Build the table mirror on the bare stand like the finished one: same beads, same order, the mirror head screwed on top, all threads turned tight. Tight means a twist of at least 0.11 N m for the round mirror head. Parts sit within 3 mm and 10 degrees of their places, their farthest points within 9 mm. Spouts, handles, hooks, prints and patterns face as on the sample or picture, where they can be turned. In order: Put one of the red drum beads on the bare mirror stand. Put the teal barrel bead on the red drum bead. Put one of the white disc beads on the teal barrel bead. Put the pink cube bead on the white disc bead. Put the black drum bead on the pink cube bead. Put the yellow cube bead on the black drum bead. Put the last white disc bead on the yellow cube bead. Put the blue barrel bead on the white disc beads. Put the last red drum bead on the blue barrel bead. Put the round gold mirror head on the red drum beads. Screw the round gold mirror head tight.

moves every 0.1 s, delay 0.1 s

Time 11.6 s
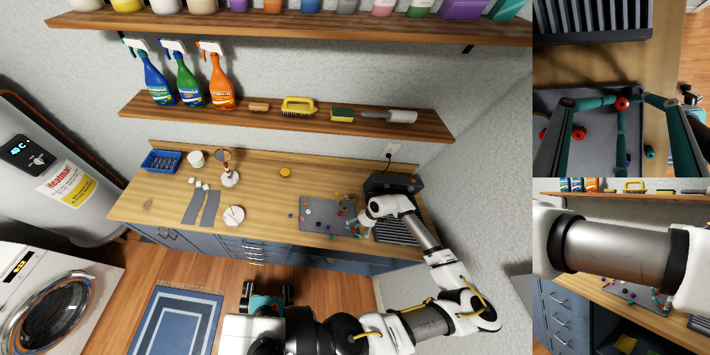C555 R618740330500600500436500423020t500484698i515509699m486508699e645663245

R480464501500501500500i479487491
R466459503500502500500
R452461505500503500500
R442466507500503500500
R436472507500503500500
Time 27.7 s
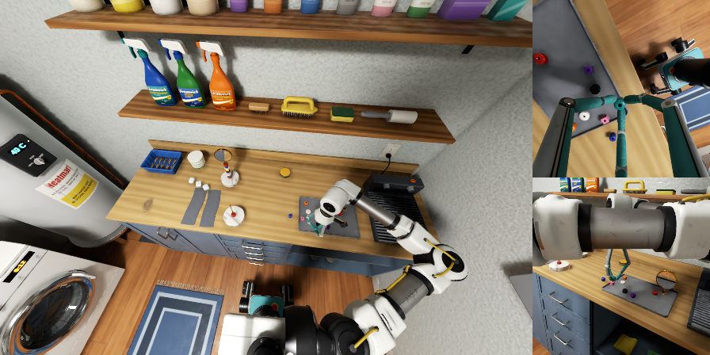C555 R557719326500600500411500454016t500485698i510506698m487508699e631654279

R435480514e461486551
R435480514501498500500e458486548
R435481513501498500500e455487545
R436481513501497501500e453488541
R436480514500497501500e450486538
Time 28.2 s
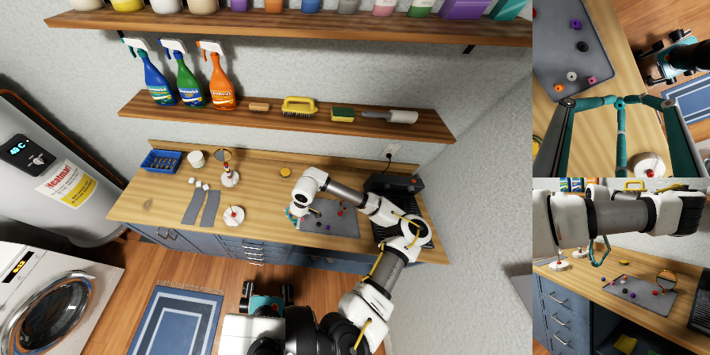C555 R533712331501600500413501451016t500485698i510506698m487508699e616649297

R436480514i489495496m512489495e448487535
R435480514500498500500
R435481514501498500500
R436481513501497500500
R436481513
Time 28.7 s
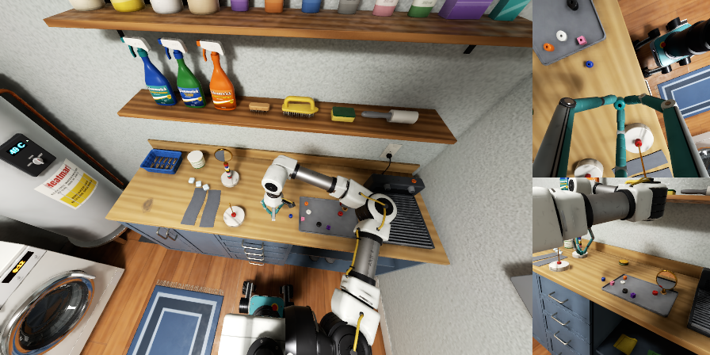C555 R503703337501600499415500448016t500485698i509506698m486507699e587641314

R436480514501497501500
R436480514
R437481514501497501500
R438482513i490494496m514490494
R442485512500498500500
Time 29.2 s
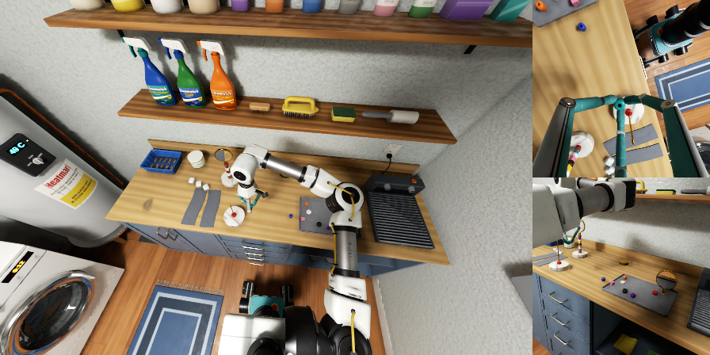C555 R477695343500600500417500444016t500485698i509506698m486507699e561636320

R447488510500498500500
R455493509
R462497508501499501500
R472502506
R481507503
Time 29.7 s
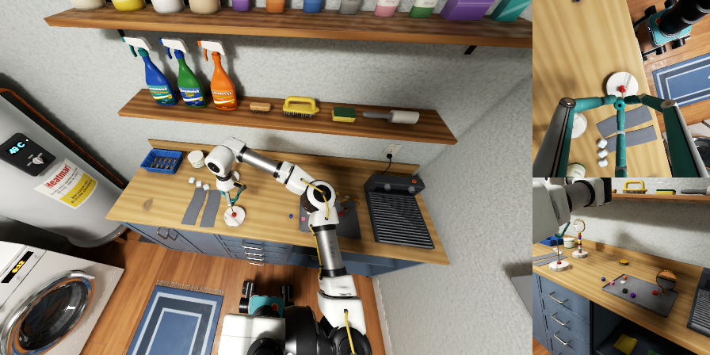C555 R460692347500600499418500443016t500485698i510506698m486507699e544634320

R490507501
hold
hold
Ri491493496
hold
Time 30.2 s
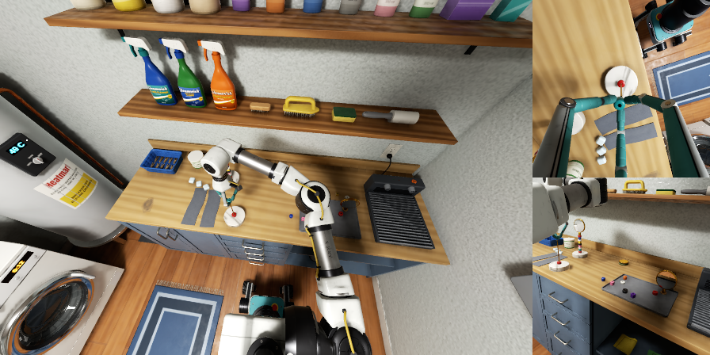C555 R456694348500600500418500443016t500485698i510506698m486507699e540635319

hold
hold
hold
R500499499
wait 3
R499500498t499510497i490495497
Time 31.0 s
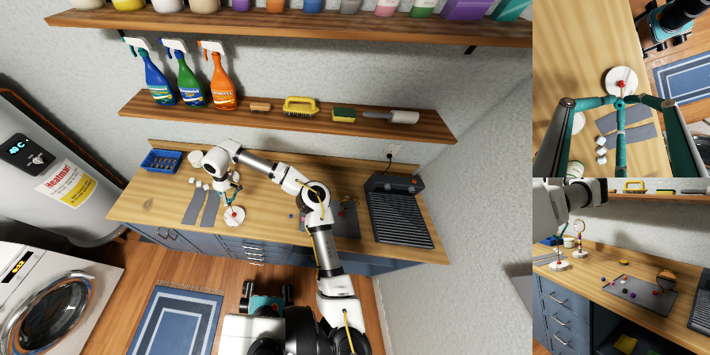C555 R456694348500600500418500443016t500484699i510505698m486507699e540635319

R499501496
R499502495
R499504495
R499505497
R499506498
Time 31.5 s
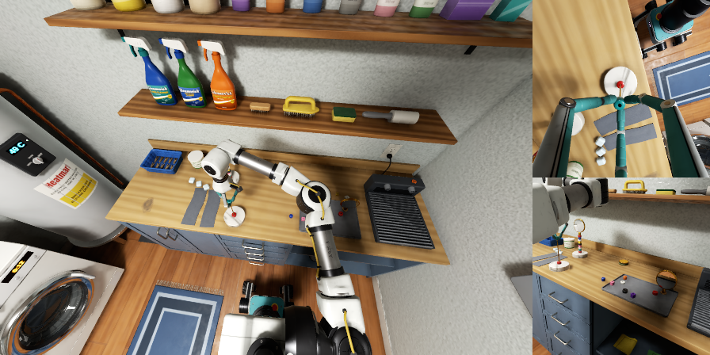C555 R456695347500600500418500443016t500484699i510506699m486507699e540636320

R499506499
R499504499
R499502499
hold
Rt499510497i491494496m515490494
